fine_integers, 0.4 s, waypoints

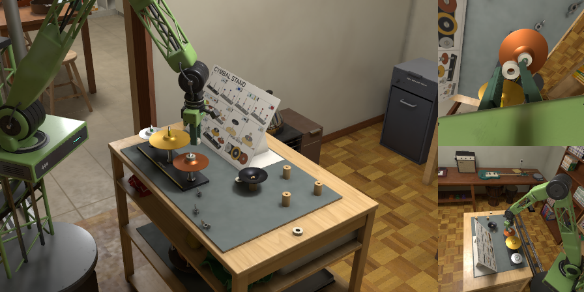R 708 99 922, 1 0 -100, 7 -100 0, 31. Base. Camera 1306 -1334 1805, -29 81 -50, 94 34 0
70849,9864,92191,31370,1096,142,3073,0,0,0

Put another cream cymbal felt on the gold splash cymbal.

58382,15082,95154,31390,1096,22,2261,-8,2,3
